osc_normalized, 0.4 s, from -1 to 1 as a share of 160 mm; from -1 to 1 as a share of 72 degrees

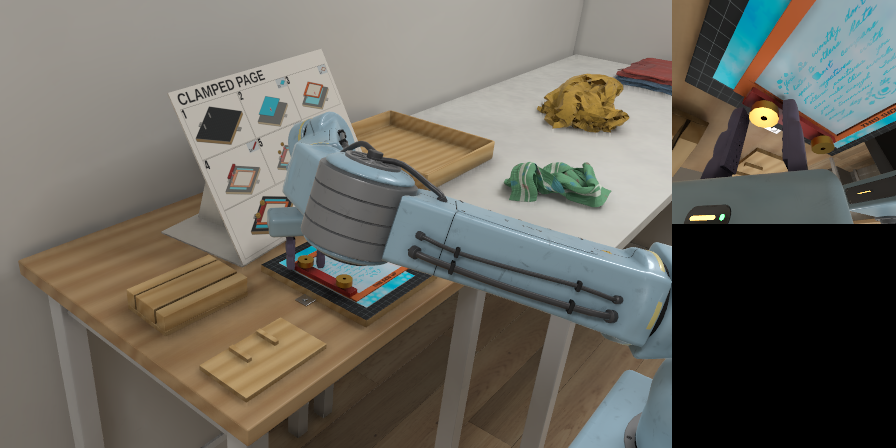R 643 -15 840, 1 0 -100, -62 -78 -1, 36. Camera 44 682 1383, 56 -69 -46, -76 -65 5

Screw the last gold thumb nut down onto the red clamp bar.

[0.097, -0.013, 0.003, -0.007, 0.003, 0.702, 0.01]
